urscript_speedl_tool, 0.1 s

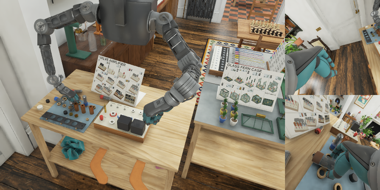R -494 1074 1222, 4 99 11, 94 0 -35, 54, tips 14 12 124, 23 81 125, 6 82 125, -10 40 66. L 55 647 611, -5 100 0, 98 5 18, 4, tips 15 -33 124, 16 -61 125, 7 -43 74, -10 -40 66. Base. Camera 1936, 2 63 77, 100 -3 0

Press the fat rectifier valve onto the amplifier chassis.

speedl(in_tool([0.000, 0.000, 0.000, 0.00, 0.00, 0.00]), a=5) # right
rq_move(112) # right
set_thumb([0.000, 0.000, 0.000]) # right
set_index([0.000, 0.000, 0.000]) # right
set_middle([0.000, 0.000, 0.000]) # right
set_ring([0.000, 0.000, 0.000]) # right
speedl(in_tool([0.000, 0.000, 0.000, 0.00, 0.00, 0.00]), a=5) # left
rq_move(242) # left
set_thumb([0.000, 0.000, 0.000]) # left
set_index([0.000, 0.000, 0.000]) # left
set_middle([0.000, 0.000, 0.000]) # left
set_ring([0.000, 0.000, 0.000]) # left
set_base([0.000, 0.000, 0.00])
